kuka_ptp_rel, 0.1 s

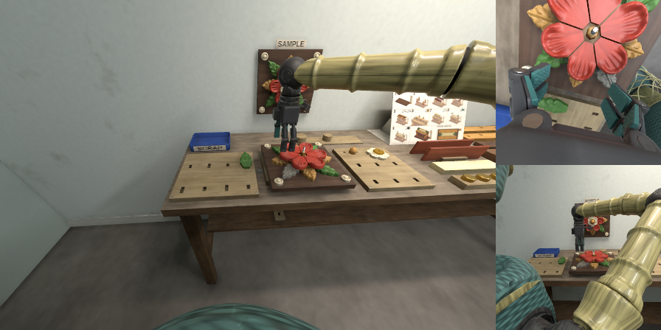R joints 123 20 73 94 -60 -85 -44, 706 60 96, 1 -1 -100, -93 -36 0, 97. Torso joints 414. Camera 133 26 406, 76 24 -60, 30 -96 0

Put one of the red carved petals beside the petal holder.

PTP_REL {A1 -0.29, A2 0.06, A3 -0.40, A4 0.56, A5 -0.37, A6 0.70, A7 0.28}
